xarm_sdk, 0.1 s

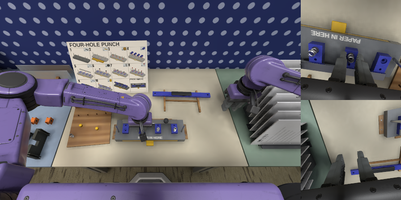R 410 -324 217, 0 0 -100, 0 100 0, 29. L 370 41 84, 0 0 -100, 0 100 0, 21. Base. Head 0 57. Camera 120 0 721, 54 0 -84, 0 -100 0
right.set_servo_cartesian([409.7, -324.0, 216.9, 179.9, -0.2, -179.9])
right.set_gripper_position(267)
left.set_servo_cartesian([369.7, 41.3, 84.1, 179.9, 0.1, -180.0])
left.set_gripper_position(193)
base.move(0.0, 0.0, 0.0)
head.move(-0.1, 57.2)

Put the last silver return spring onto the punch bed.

right.set_servo_cartesian([409.4, -324.0, 217.3, 179.9, -0.2, -179.9])
right.set_gripper_position(272)
left.set_servo_cartesian([368.4, 74.4, 114.8, 179.9, 0.2, -180.0])
base.move(0.1, 0.0, 0.0)
